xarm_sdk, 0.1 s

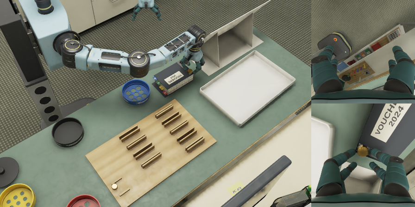R 598 -373 79, 0 0 -100, -53 85 0, 32, tips 18 -24 131, 19 24 131, -19 23 131, -19 -24 131. L 570 49 106, 0 1 -100, 88 -48 -1, 112, tips 19 72 127, 19 -72 127, -19 -72 127, -19 73 127. Base. Camera -91 -1235 1297, 28 51 -81, 87 -49 0
right.set_servo_cartesian([597.9, -372.9, 78.5, 179.9, -0.1, -147.7])
right.set_gripper_position(246)
right.move_thumb(18.3, -24.2, 130.8)
right.move_index(18.6, 24.4, 131.1)
right.move_middle(-18.6, 23.3, 130.7)
right.move_ring(-18.6, -23.6, 131.0)
left.set_servo_cartesian([569.9, 49.2, 106.4, -179.7, -0.4, 61.1])
left.set_gripper_position(850)
left.move_thumb(18.9, 72.1, 127.0)
left.move_index(18.6, -72.4, 127.4)
left.move_middle(-18.6, -72.3, 127.3)
left.move_ring(-18.6, 72.5, 127.0)
base.move(0.0, 0.0, 0.0)

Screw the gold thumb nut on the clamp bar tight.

right.set_servo_cartesian([588.6, -366.2, 78.5, 179.8, -0.1, -112.2])
right.set_gripper_position(245)
right.move_thumb(18.3, -24.0, 130.8)
right.move_index(18.6, 24.1, 131.1)
right.move_middle(-18.6, 23.6, 130.8)
left.set_servo_cartesian([569.8, 49.0, 106.4, -179.7, -0.4, 61.1])
left.move_thumb(18.9, 73.0, 126.7)
left.move_index(18.6, -72.7, 126.9)
left.move_middle(-18.6, -72.5, 127.0)
left.move_ring(-18.6, 72.5, 126.7)
